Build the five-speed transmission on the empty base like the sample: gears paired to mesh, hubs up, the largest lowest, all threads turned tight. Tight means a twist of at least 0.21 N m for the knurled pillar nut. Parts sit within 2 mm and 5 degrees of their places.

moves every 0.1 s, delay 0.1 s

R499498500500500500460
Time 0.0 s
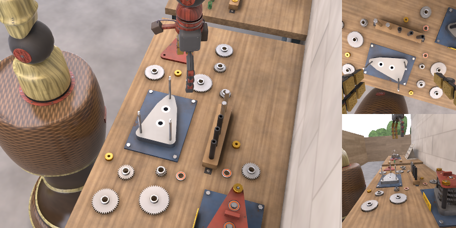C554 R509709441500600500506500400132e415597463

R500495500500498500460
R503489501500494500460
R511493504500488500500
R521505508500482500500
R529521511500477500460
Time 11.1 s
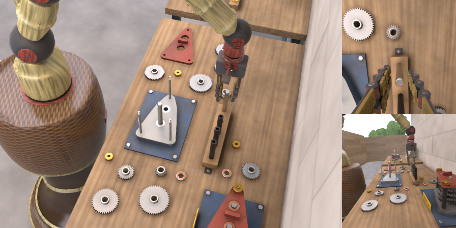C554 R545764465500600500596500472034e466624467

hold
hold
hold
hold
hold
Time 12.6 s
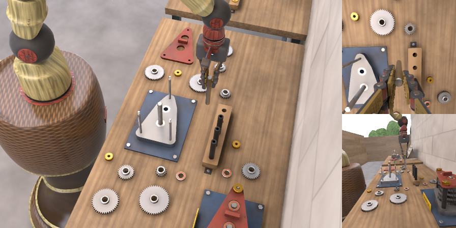C554 R526746465501600500596499472014e444610467

R443497501
R444498501
R453504501
R464511500
R480514500
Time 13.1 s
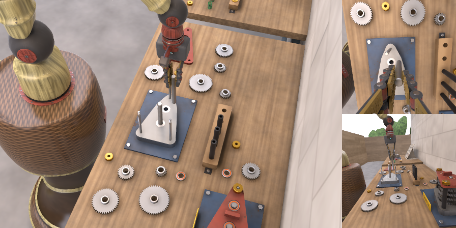C554 R498746466501600500596499472014e423603467

R493512499
R498507499
hold
hold
hold
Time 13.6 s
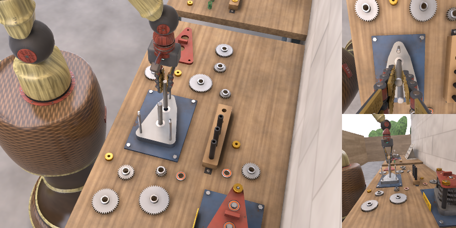C554 R493752466500600500596500472014e424604467

hold
hold
hold
R500498499
R500498499
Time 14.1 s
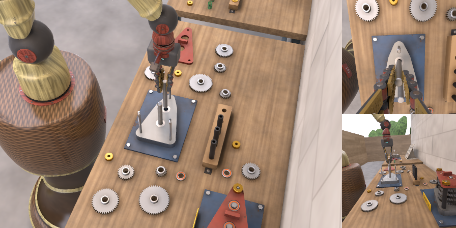C554 R493752466500600500596500472014e424604467

hold
hold
R499504499
R500509499
R500510499
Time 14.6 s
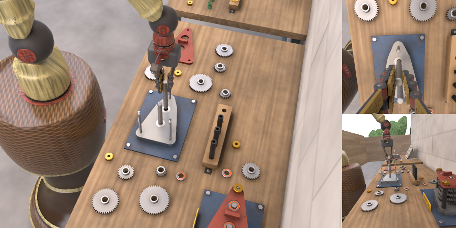C554 R493754466500600500596500472014e424604467

R499506499
R498506499
R499507499
R499509499e514504499
R499509499e514504499
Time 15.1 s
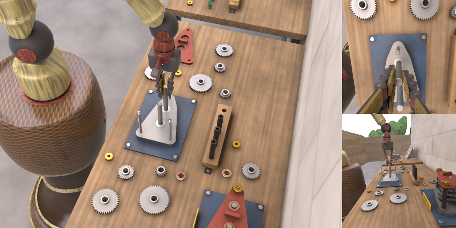C554 R493759466500600500596500472014e429606467

R499507499e511504500
R498504499e507504500
hold
hold
R499499500500500500522
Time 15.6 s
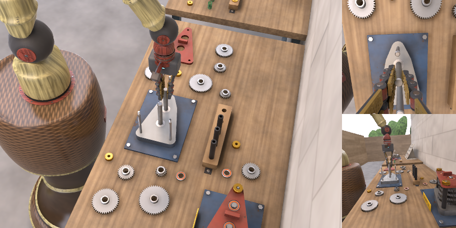C554 R493762466500600500596500472013e432607467

hold
hold
R499498499
hold
R499497499
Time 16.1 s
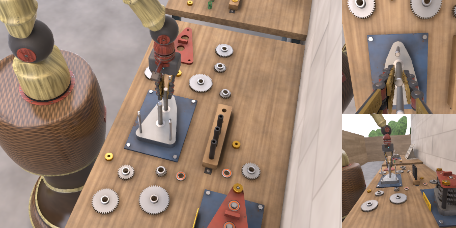C554 R493762466500600500596500472019e432607467

R499490499
R499480499
R500467499
R503460497
R516464490
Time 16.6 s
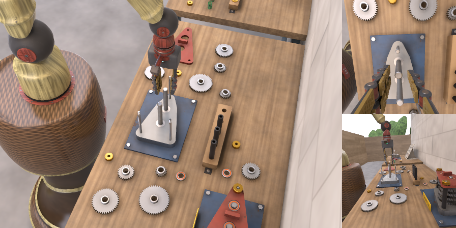C554 R493752466501600500596499472036e426604467

R530476482
R543491476
R548501472
R549505471
R548504471
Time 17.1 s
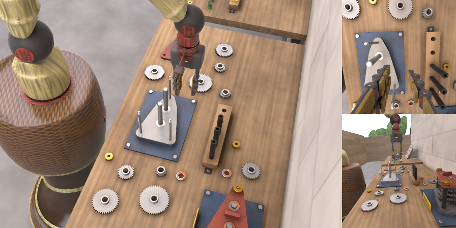C554 R512745455499600500596501472036e433605464

R547504472
R546507473
R539516477
R529525483
R514532492
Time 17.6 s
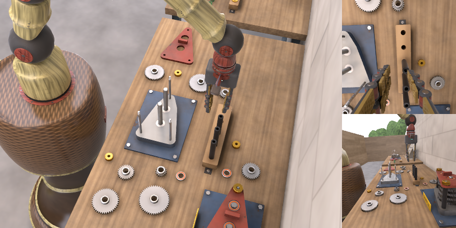C554 R535751442499600500596501472036e453615457

R503533498
R497527501
R498517501
R499507501
hold
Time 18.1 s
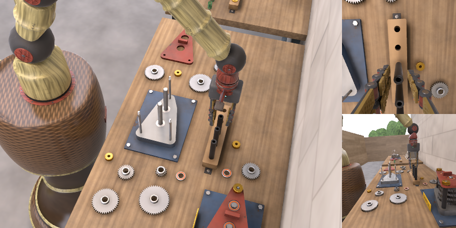C554 R538765441500600500596500472036e462622455

hold
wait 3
R498499501
hold
R498498501
hold
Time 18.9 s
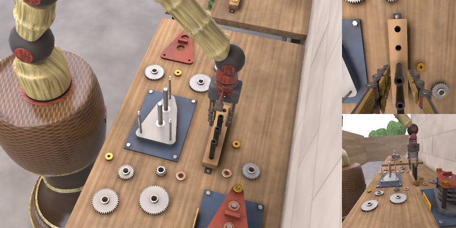C554 R538765441500600500596500472036e463623455

hold
R500499500500500500464
hold
hold
hold
